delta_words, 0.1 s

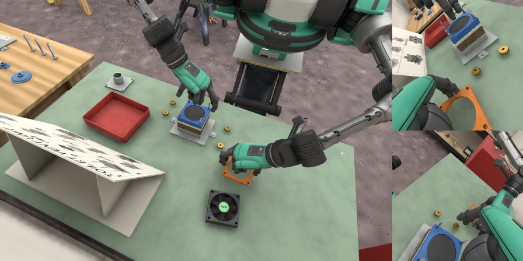R 30 467 465, -1 100 -1, 92 0 -39, 96, tips 15 -12 123, 24 105 124, 6 107 125, -10 40 66, -21 39 59. L 170 559 291, 0 100 -1, 92 0 -39, 79, tips 15 -1 125, 23 -95 126, 6 -95 126, -10 -42 56, -22 -41 51. Camera 1421, 5 80 60, 100 -7 0

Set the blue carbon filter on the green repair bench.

R down 10 tipaway 0t500502501i500498501m500497500r500500500l500500500 L down 6 tipaway 0 close 15t501480500i499511501m500511500r500500500l500500500
